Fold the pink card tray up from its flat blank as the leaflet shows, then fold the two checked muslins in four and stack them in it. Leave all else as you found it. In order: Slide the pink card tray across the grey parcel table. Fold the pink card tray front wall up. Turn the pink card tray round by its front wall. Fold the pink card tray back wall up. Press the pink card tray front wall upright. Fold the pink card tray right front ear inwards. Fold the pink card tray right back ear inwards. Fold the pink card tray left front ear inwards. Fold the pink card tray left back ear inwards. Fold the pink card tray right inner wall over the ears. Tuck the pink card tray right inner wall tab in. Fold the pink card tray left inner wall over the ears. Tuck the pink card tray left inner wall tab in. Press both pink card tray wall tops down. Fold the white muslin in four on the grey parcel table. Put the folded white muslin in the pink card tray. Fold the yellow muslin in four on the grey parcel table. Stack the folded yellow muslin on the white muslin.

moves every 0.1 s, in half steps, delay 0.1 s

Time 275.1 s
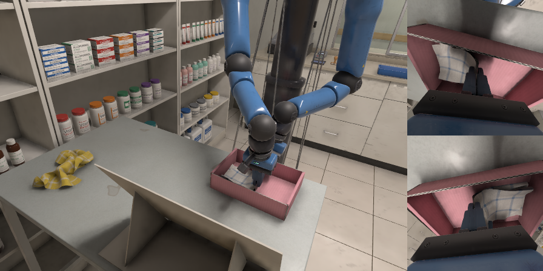C529 R553643421511598516416501554003e535562487 L557645439473595485584516447007e638573491

R527520473497500503500 L529512487
R527518473 L527512489500502503500
R526516475496502502500 L526510488502502504500
R523516475 L525508489
R518514478 L518506494
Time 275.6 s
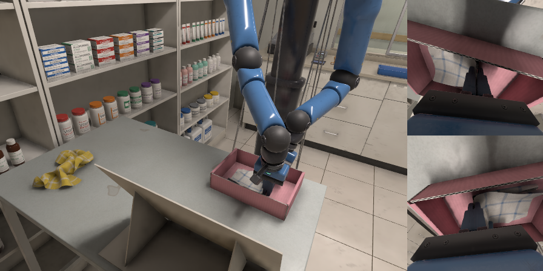C529 R561648416509598517415499553003e541552475 L565649434470594487583519448007e638572495

R511508483 L513502497
R506504487 L507498501
hold
hold
L501496506
R499502492494502501515 L501496506502500501515
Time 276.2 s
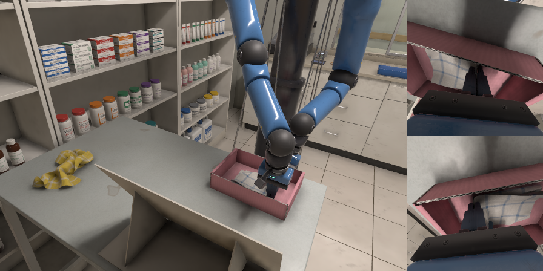C529 R563649415509598517415499553003e542548471 L566650433470595487583519448007e637572496

L499496504
R501500493 L499496502499502502500
hold
L498496499
R500496500 L500494500
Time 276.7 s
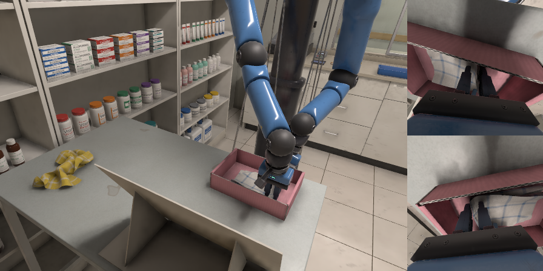C529 R563649414509598515416500554018e542549472 L566650433469594487583520447022e637572497

R500494500 L500494500
R500490500 L503490500
R501486496 L508486499
R505482494 L515482494
R507478495 L518478491
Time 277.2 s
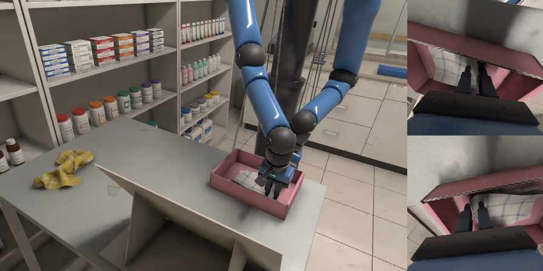C529 R563647414509599515416500554018e542551474 L568647433469594487583519447022e638572498

R504474495 L519474490
R501468496 L519468493
R498456496 L514456496
R494446498500500500517 L507446501500500500513
R489440501 L502440507
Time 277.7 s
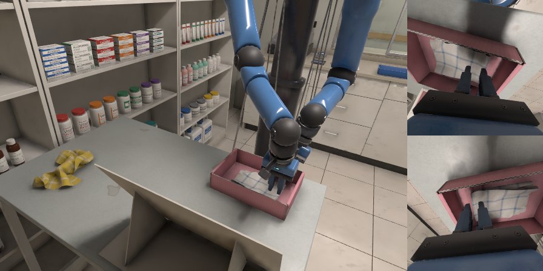C529 R564637412509599514416500554018e541556479 L572637431469594487583520447022e638571502

R486436501500500500527 L495436512501500498523
R485442503 L491442514
R483456504 L490456512
R489476504 L491476508
L496492502
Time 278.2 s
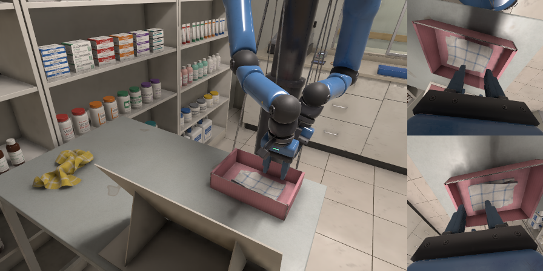C529 R560622413509599514416500554045e538559483 L571622434470594487583519447045e641570502

R500500500
hold
hold
hold
R489506507 L501498496496502499500
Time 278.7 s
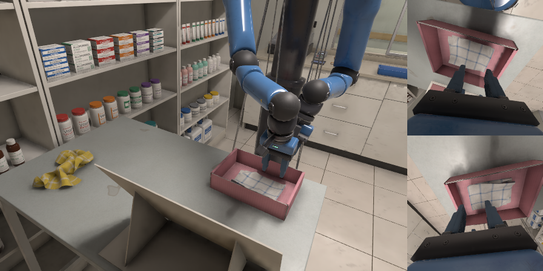C529 R560622413509599514416500554045e538559483 L571622434470594487583520447045e640570502

R479514513499500502500 L503494490493504499495
R466520522496500505500 L507492485491508498500
R458524525493500505497 L509490479488510498492
R454528530492500504500 L509488476487510497500
R453530528493500505500 L508488478487510497496
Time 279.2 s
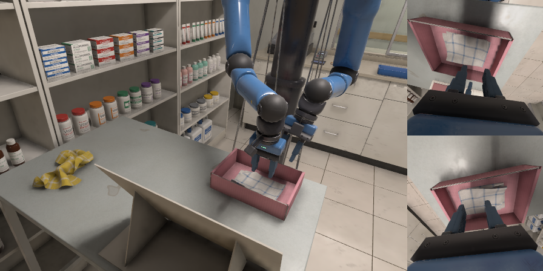C529 R550628419506599510416500554045e534565492 L573620429470594481579513440037e640570503

R453530528493500505500 L508488478487510497500
R457528527493500505500 L509490476487510497497
R462530523495500503500 L509490476488510498500
R470534517496500502500 L508488478488510498500
R483540512 L505490481488508498500
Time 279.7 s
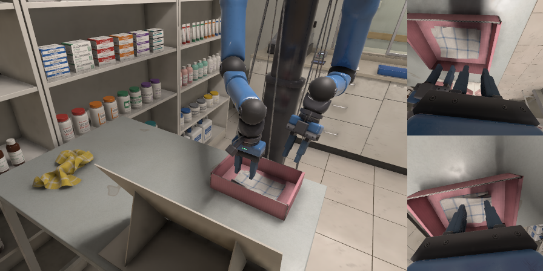C529 R539637426503600505416500554042e531569502 L575617423470591473572503431030e638570504

R493544505 L506494487493506499500
R499544502 L504496493
R499542502 L500498497498500499500
R499534502 L500500500
R499526502
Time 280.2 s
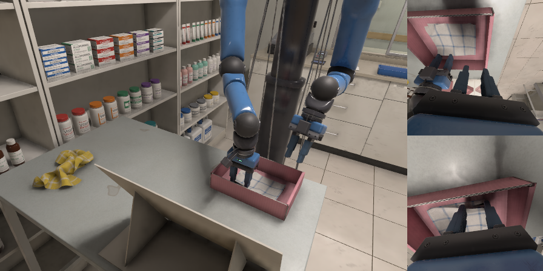C529 R538649426503600505416500554042e530569501 L576616421470591470571500429030e638570504

R500520500499500502497
R500516500
R500512500
R500508500500500500508
hold
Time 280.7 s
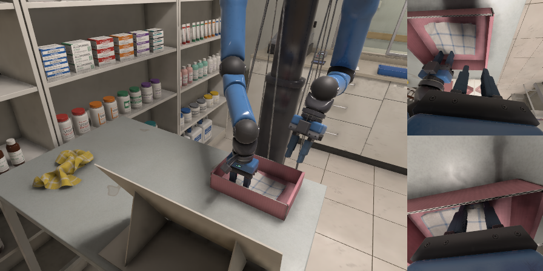C529 R538653426502600504416500554039e531568499 L576616421470591470571500429030e638570504

hold
R500502500
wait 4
R500488500
R500472500
R500454500
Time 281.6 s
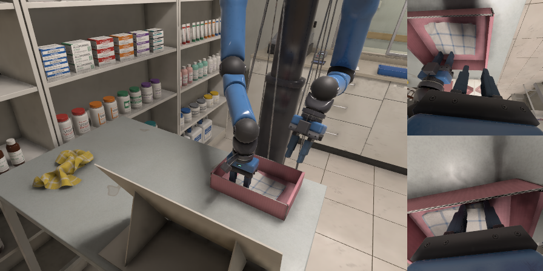C529 R538649426502600504416500554040e531569500 L576616421470591470571500429030e638570504

R500442503
R500436500
R499438502
R490454502500510500500
R479470503502520501500
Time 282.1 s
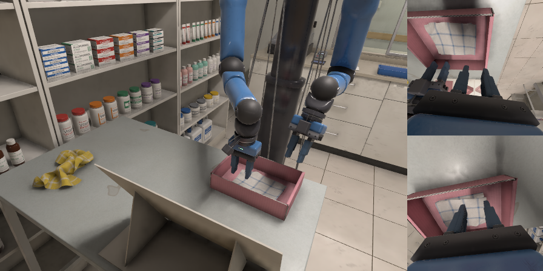C529 R537634427502600504418500557040e530570504 L576616421470591470571500429030e638570504

R471480504502528501500
R466488506500532500500
R465490507499532502500
R465490507499532502500
R466490506499534502500
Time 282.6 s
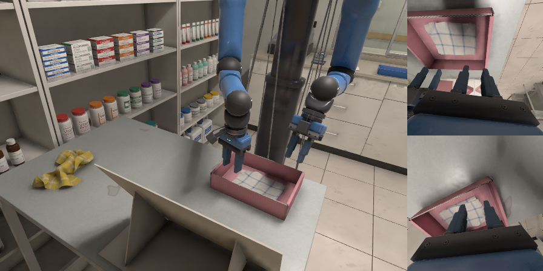C529 R528630428503600503438499578040e528571506 L576616421470591470571500429030e638570504

R465490505500534503500
R465490505500532503500
R466490506499532502500
R465490507499532502500
R465490507500534503500
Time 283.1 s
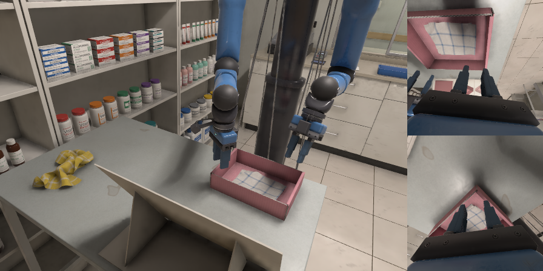C529 R518627430502600501466499594040e525571508 L576616421470591470571500429030e638570504

R466490506500534503500
R466488506500532500500
R465490507500532500500
R466490506499532502500
R465490505500532503500
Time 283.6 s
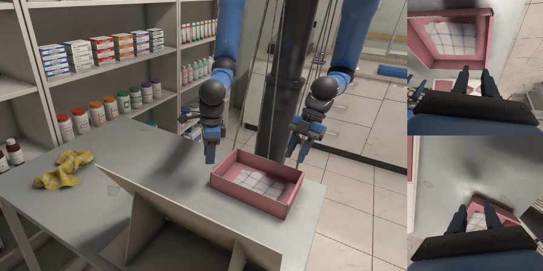C529 R508624431501600500497500600040e523571509 L576616421470591470571500429030e638570504

R465490505499534502497
R465490505497532500500
R466492503497532497500
R466494497495532496500
R464496496494532495500
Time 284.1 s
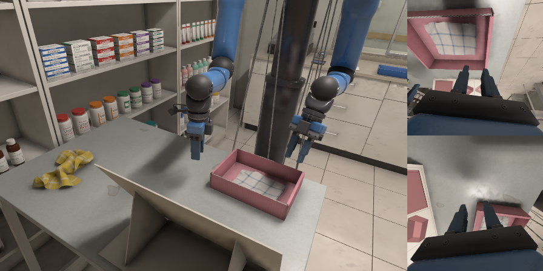C529 R498622432502600498529502596037e521571509 L576616421470591470571500429030e638570504

R464498496494532492500
R464498496494530492500
R464498496494530495500
R464496496494532495500
R465496495492532494500
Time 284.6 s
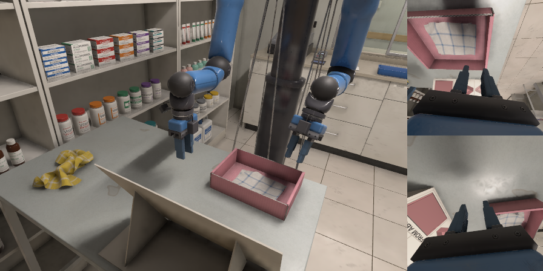C529 R487621430507599489560504580037e517571509 L576616421470591470571500429030e638570504

R464496496492532494500
R464496496495532493500
R464496493495530493500
R463496495492530494500
R464498496492532494497
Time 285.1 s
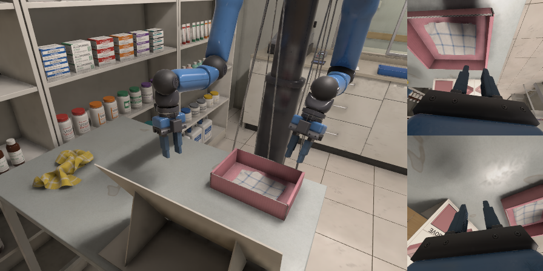C529 R478621429509598481579504561037e513570509 L576616421470591470571500429030e638570504

R464498496494532495500
R464496496494532495500
R463494495494532492500
R464496496494530492500
R471498497494524495500
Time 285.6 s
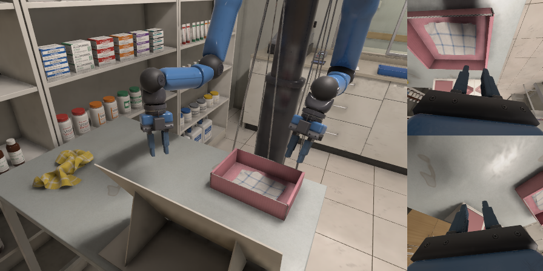C529 R468620428509596473594501533034e510569508 L576616421470591470571500429030e638570504

R478498498497516497500
R488498498498510499500
hold
R502500501
hold
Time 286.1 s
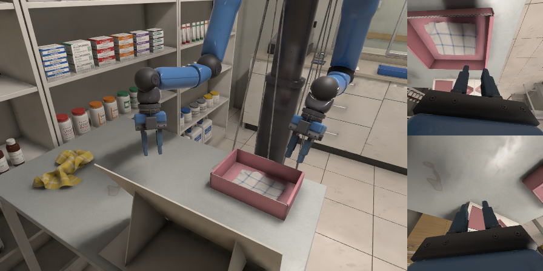C529 R465620427508595470597500525034e509569508 L576616421470591470571500429030e638570504

hold
B500495500
B501486500
B502476500
B503468500
B504460500
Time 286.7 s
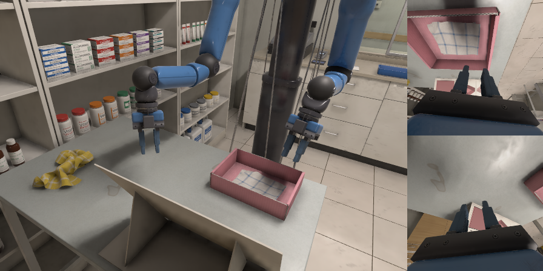C529 R459619430507595471597501525034e500569512 L570616423470591471571501429030e629570508

B505454500
B505449500
B505446500
B505443500
B505443500
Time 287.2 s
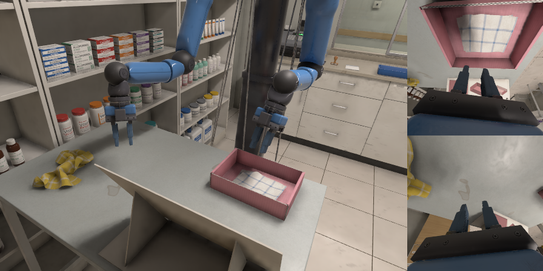C529 R433620442508595470597500525034e474569524 L544616435470591470571500429030e603570520

B505445501
B505448501
B504451500
B504457500
B503464500
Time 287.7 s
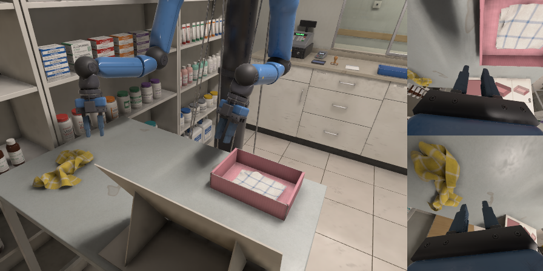C529 R405620455508595470597500525034e447569536 L516616448470591470571500429030e577570532

B503472500
B502481500
B501490500
hold
hold
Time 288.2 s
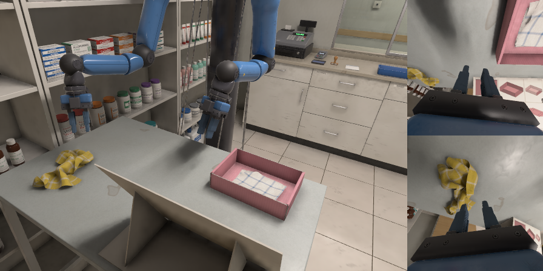C529 R395620460508595470597500525034e439569540 L505616453471591470571500429030e568570536

hold
hold
hold
hold
R498500493503500500500 L493494502499506502500 B500500500
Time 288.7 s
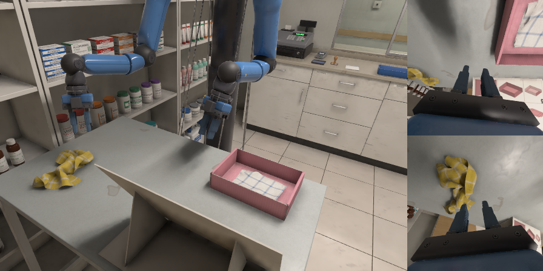C529 R396620459508595470597500525034e439569540 L506616453470591470571500429030e568570536

R500498482504500501500 L490486499498512506497
R502496470506500502500 L487480500497520510500
R501496464509500502500 L482476500495526512500
R496496461510500503500 L477472502495526512500
R494498464510500503500 L476472504495526512500
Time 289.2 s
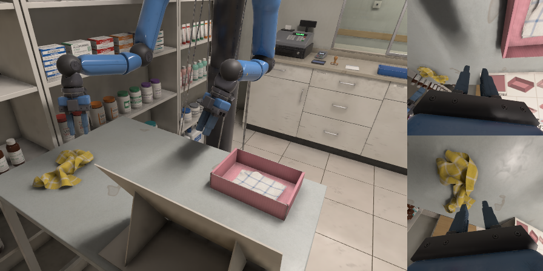C529 R396619452506597476597500525034e436565531 L503611453459587473558502418027e567570537

R497496463509500502500 L476472504495528512500
R497496463509500502500 L478472505494528513500
R498496462510500503500 L479472503494528513500
R498494462510500503500 L479472503495528512500
R498494462509500502500 L479472503495526512500
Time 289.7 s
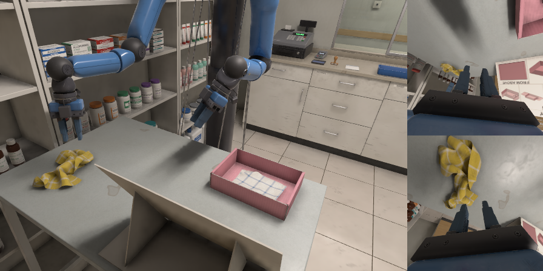C529 R395619442504599486597500525034e432557518 L496603454443580482533503406027e563571535

R496496461509500502500 L479472503495526512500
R495498462510500503500 L479472506495528512500
R497496463510500503500 L481472505495526512500
R499496470507500501500 L485478503497522510500
R499496479504500501500 L489484504496516507500
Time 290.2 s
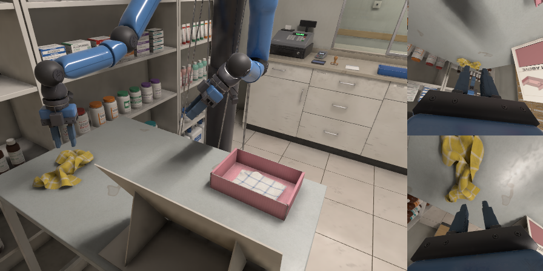C529 R394618431502600495597500525034e428542503 L490596455431573495509501400027e559573530

L495492503
hold
hold
hold
hold
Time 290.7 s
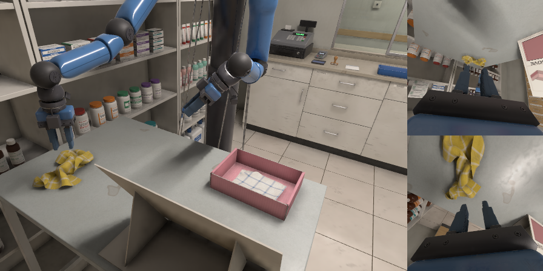C529 R394617429501600496597500525034e427540501 L489594455430571497503500400027e559573529

R500508500e500506500 L501508498e500508500
R501520498e500520497 L501520498e500522500
R501534498e501534498 L500534500e500536500
R500544500e500538497 L499544502e500540500
R499550502e498534496 L499550502e500540503
